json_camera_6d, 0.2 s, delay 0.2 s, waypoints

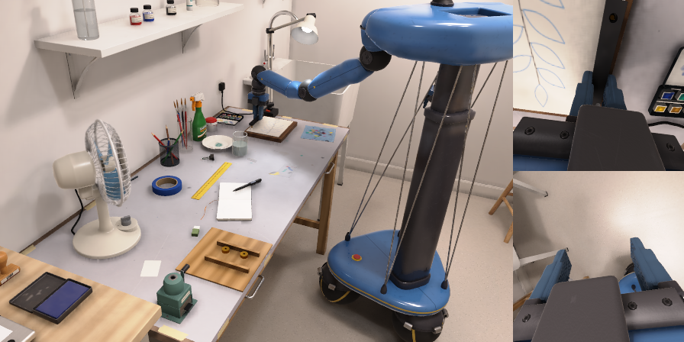R 902 -319 2266, 7 58 81, 83 41 -37, 80. L 8 -272 2237, -2 88 48, -91 -21 35, 17. Base. Camera 1660, 2 -87 -48
{"right": {"position": [0.902, -0.319, 2.266], "rotation": [0.554, -0.697, 0.455, 0.829, 0.415, -0.375], "gripper": 0.080}, "left": {"position": [0.008, -0.272, 2.237], "rotation": [-0.405, 0.434, -0.805, -0.914, -0.211, 0.346], "gripper": 0.017}, "base": [0.000, 0.000, 0.000]}

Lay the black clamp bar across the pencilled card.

{"right": {"position": [0.902, -0.319, 2.266], "rotation": [0.554, -0.697, 0.455, 0.830, 0.420, -0.367], "gripper": 0.081}, "left": {"position": [0.007, -0.262, 2.243], "rotation": [-0.404, 0.434, -0.805, -0.914, -0.211, 0.345], "gripper": 0.000}, "base": [-0.001, 0.000, 0.000]}
